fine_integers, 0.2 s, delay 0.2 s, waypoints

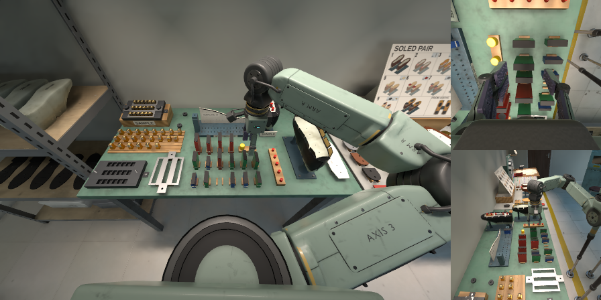R 596 -79 141, 1 0 -100, -100 -3 -1, 63. Base. Head 1 50. Camera 233 2 544, 64 1 -77, 2 -100 0
59616,-7950,14065,-22479,21870,-100,6259,0,0,0,203,8777

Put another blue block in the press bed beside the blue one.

51597,-7112,10065,-22466,21899,11,6262,4,-8,0,207,8777
